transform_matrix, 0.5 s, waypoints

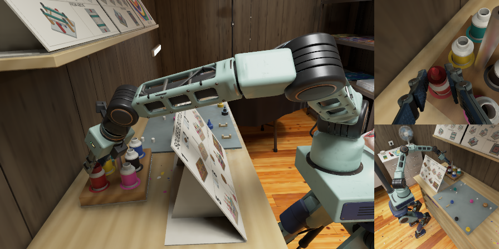R 726 45 972, 54 -41 -74, -61 -79 0, 32. Base. Camera 432 651 1342, 4 -92 -40, -100 -1 -7
matrix: 0.584 -0.610 0.536 0.726 -0.450 -0.792 -0.412 0.045 0.676 -0.001 -0.737 0.972; gripper: 0.032
base: 0.000 0.000 0.000

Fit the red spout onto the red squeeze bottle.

matrix: 0.597 -0.617 0.513 0.725 -0.461 -0.787 -0.410 0.045 0.656 0.009 -0.754 0.973; gripper: 0.043
